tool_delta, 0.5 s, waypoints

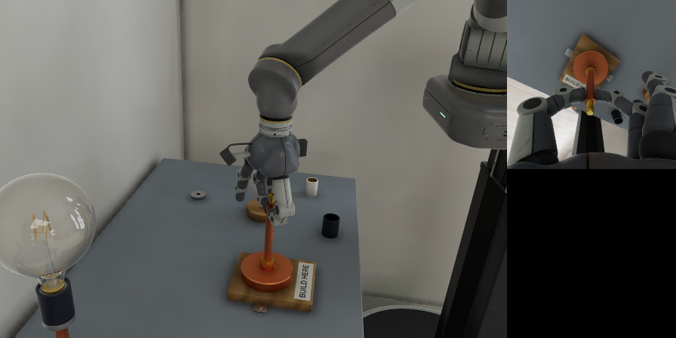R 50 487 804, 0 100 1, -33 -1 94, 10, tips 0 -20 157, 30 95 176, 0 13 160, -30 95 176. Base. Camera 656, 2 44 90, 100 -4 0

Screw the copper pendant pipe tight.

R498499500501500600490t500514492i500500500m500476485r500500500 B500500500
